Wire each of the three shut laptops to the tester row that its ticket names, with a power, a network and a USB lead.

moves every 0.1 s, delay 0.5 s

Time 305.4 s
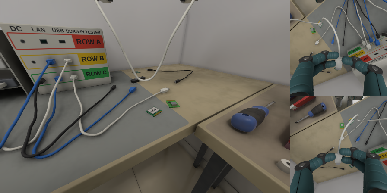C529 R526484318497600507401498487009t500485629i512509629m488513631e596446294 L480484318502600507401502513008t500515629i512493630m488487630e410447295 E500529

hold
R500498500 L500498500
R500491500 L501490499501500500500
R500482499501500500500 L501482499
L500487499
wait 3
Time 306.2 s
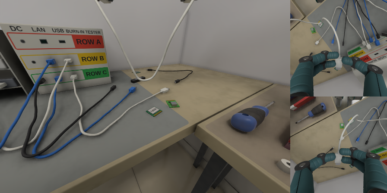C529 R526483318497600507401498488009t500485629i512509629m488513631e596446294 L480483318503600507401502512008t500515629i512493630m488487630e410447295 E500529

hold
hold
hold
hold
hold
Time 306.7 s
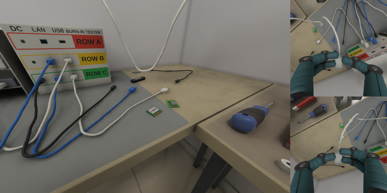C529 R526479318497600508401498488009t500485629i512509629m488513631e596443293 L480479318503600508401502512008t500515629i512493630m488487630e410444295 E500529

hold
hold
hold
hold
hold
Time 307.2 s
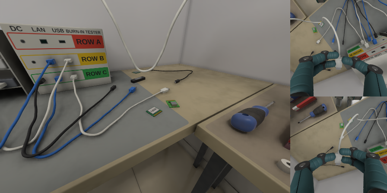C529 R526479318497600508401498488009t500485629i512509629m488513631e596444293 L480479318503600508401502512008t500515629i512493630m488487630e410444295 E500529

hold
B499501507
B498503520
B496505535
B494507549
B492508560
B491509568
